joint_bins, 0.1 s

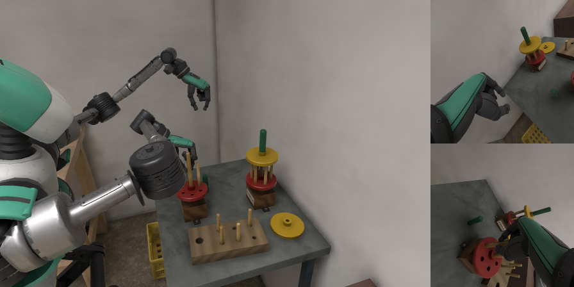R joints 114 -1 -95 92 -120 98 -101, 495 104 168, 9 -33 -94, 99 11 5, 0, tips 15 36 124, 16 58 125, 6 44 69, -10 40 64, -21 39 57. L joints 96 51 -49 82 80 -88 -2, 617 284 306, 0 0 -100, -89 46 0, 9, tips 15 -29 124, 16 -64 126, 7 -43 74, -10 -40 66, -21 -39 60. Torso joints 172. Base. Camera 296 -659 687, 32 81 -48, 92 -39 -4

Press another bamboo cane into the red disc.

129 128 129 128 129 129 128 0 128 127 128 128 129 128 128 128 128 128 128 128 128 128 128 128 128 128 128 128 128 128 24 128 128 128 128 128 128 128 128 128 128 128 128 128 128 128 128 128 128 128
